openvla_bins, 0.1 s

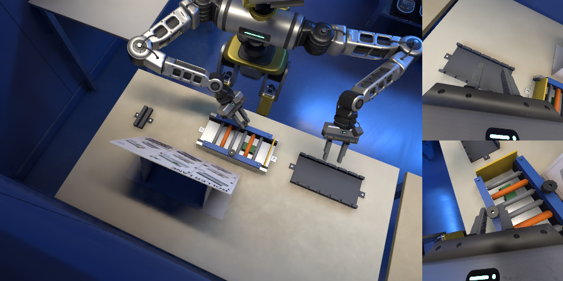R 132 -70 1181, 56 69 46, -62 71 -32, 27. L 429 62 1043, -14 92 37, -98 -18 7, 39. Base. Camera 1979, 1 -40 -92

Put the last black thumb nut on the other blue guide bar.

128 128 128 128 128 128 0 128 128 128 128 128 128 91 128 128 128
